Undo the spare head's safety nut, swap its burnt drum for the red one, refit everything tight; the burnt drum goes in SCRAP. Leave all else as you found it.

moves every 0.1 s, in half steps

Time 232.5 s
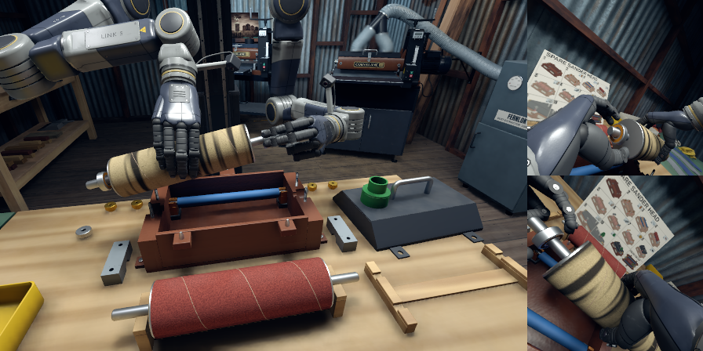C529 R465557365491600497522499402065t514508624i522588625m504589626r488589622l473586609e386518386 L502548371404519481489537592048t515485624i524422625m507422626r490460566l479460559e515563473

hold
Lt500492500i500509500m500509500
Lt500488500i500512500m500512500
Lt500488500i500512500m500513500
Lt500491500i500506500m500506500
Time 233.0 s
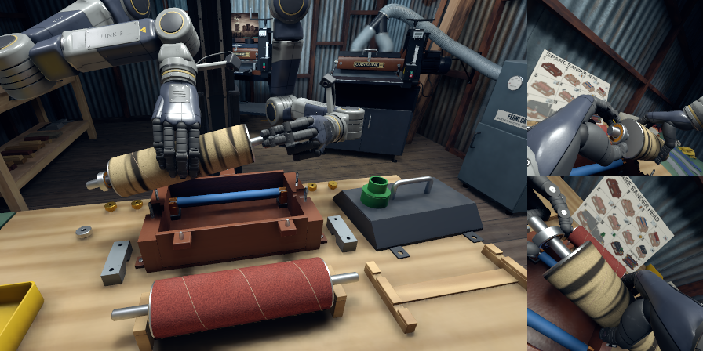C529 R465557365491600497522499402065t514508624i522588625m505589626r488589622l473586609e386518386 L502548371404519481490537592030t515477625i524432626m507432626r490460566l479460559e515563473

Lt501496499i499503499m500503498
Lt502483495i499508497m499508496r500500497l500500498
Lt503472490i498513495m499514493
Lt503469489i498514496m499515494r500500497l501500497
Lt504469489i498516496m499516494r500500497
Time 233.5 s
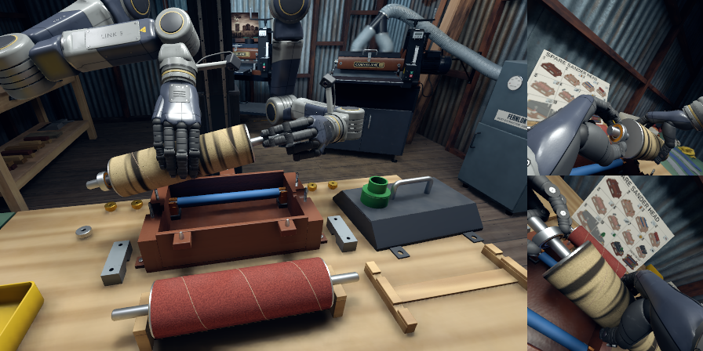C529 R465557365491600497522500402065t514508624i522588625m505589626r488589622l473586609e386518386 L502548371404520482490537592027t514475624i524433625m506433625r490460563l479460557e515563473

Lr500500497l501499498
Li498516495r500500497l500500498
Rt503553483l500498500 Lr500500497l500500498
hold
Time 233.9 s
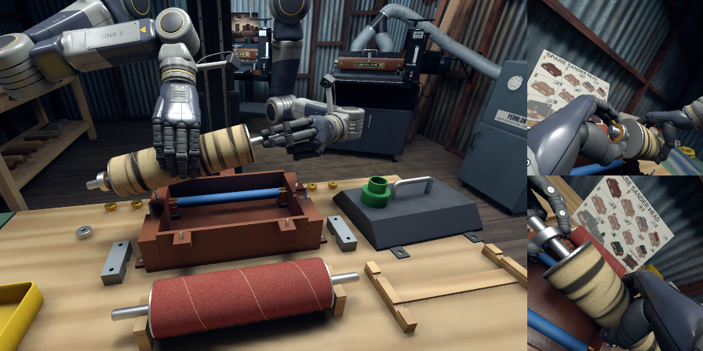C529 R465557365491600497522500402065t515508624i522588625m505589626r488589622l473586609e386518386 L502548371404519481490537592027t515475624i525434626m505433625r490460560l479460554e515563473

Lr500499497l500499498
hold
Rl500497501
Lr499499499l500499499
L500500504510498502500
L502500505527494506500
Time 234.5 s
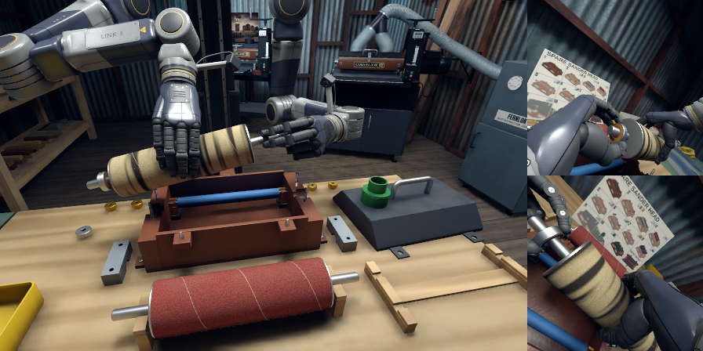C529 R465557365491600497522499403065t515508624i522588625m505589626r488589622l472585609e386518386 L502549371404519482489534593027t514475624i525434625m505433625r490459557l478458552e514563473

L502498505544490509500r500499499l500500499
L502496504557488509500
Rt503553483l500498500 L503496503564488511500
L506498504567486513500t509470489i496514495m500518492r500499500
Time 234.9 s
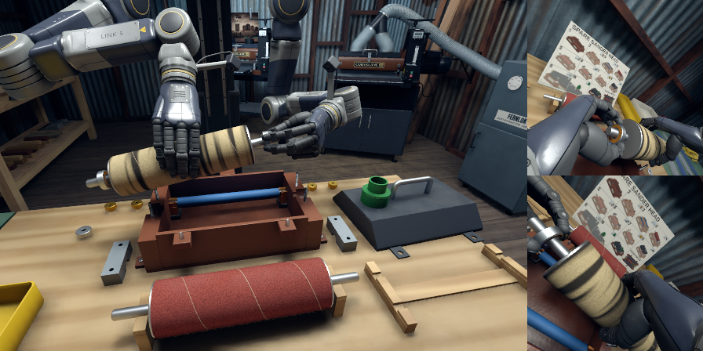C529 R465557365491600498522500403065t516508624i522588625m505589626r488589622l473585609e387518386 L502548371404520482480494598026t510474624i525435625m505432626r490458556l478458551e513563472

L507498506567486513500e586500505
L507498506567486513500e618492499
L507500506567486513500t512470489e628480486
L504498505567486513500e622470469
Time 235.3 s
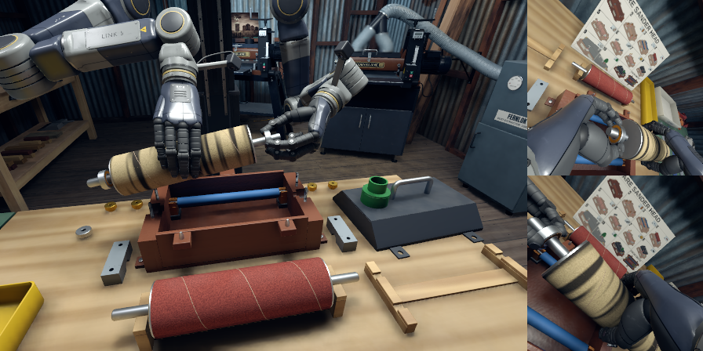C529 R466557365491600498523500403065t516508624i522588625m505589626r488589622l473585609e387518386 L503548372404519481474446580026t510475624i524435625m506432626r490457556l478458551e533561472

L502498505567486513500
L502498504567488513500
L502498504567488513500
L502498505569488513500
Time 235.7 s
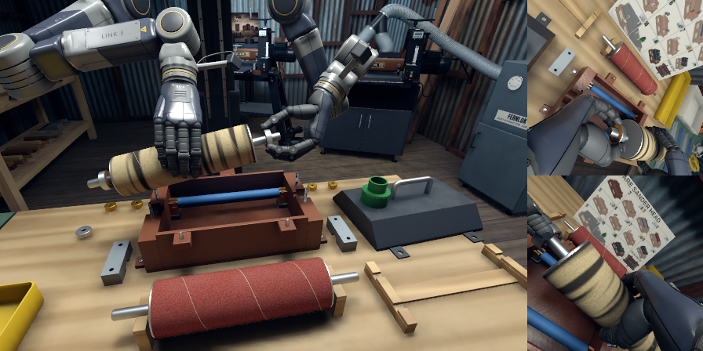C529 R466557365491600498523500403065t516508624i522588625m505589626r488589622l473585609e387518386 L503548372404519481475412541026t513475624i524435625m506432626r490457556l478458551e552554461

L502498505569488513500e555454433
L502496505567486513500
L502496505567486513500t510470489
L502498505570488514500
